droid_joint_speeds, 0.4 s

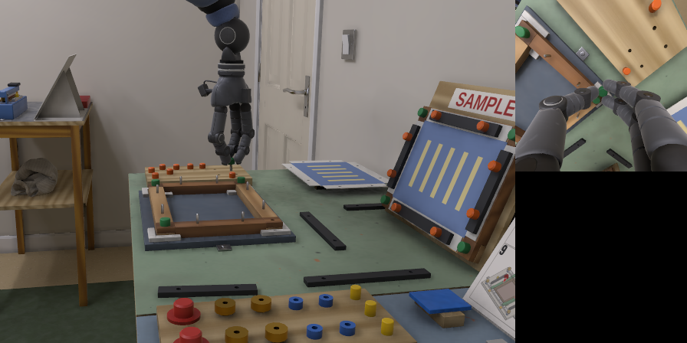R joints 110 1 -116 77 -69 25 110, 837 141 90, 0 0 -100, 56 83 0, 5, tips 0 -15 177, 15 12 178, -15 12 178. Torso joints 625. Base. Camera 868 -1082 339, 3 97 -23, 100 -2 3

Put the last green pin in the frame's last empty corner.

[0.02, 0.30, -0.02, 0.07, -0.07, -0.04, 0.36, 1.00, 0.000, 0.000, 0.000, 0.000, 0.000, 0.000, 0.000, 0.000, 0.000, -0.002, 0.000, 0.000, 0.000]
